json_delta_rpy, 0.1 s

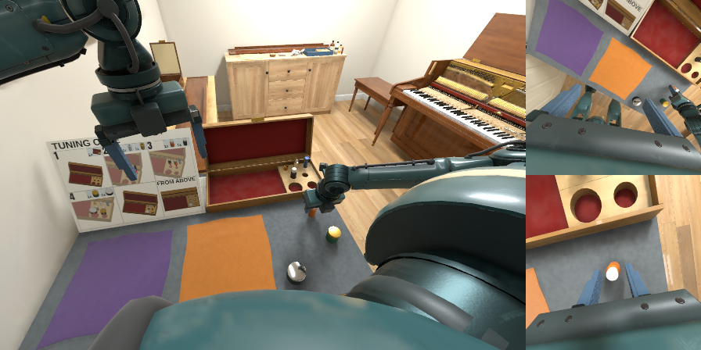R 364 -393 46, 26 -9 -96, -31 -95 1, 42. L 416 -28 371, 0 0 -100, 0 -100 0, 110. Base. Camera 101 -41 593, 62 -36 -69, -50 -87 0

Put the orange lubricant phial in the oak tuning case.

{"right": {"position": {"x": -0.1, "y": 0.1, "z": -3.0}}}
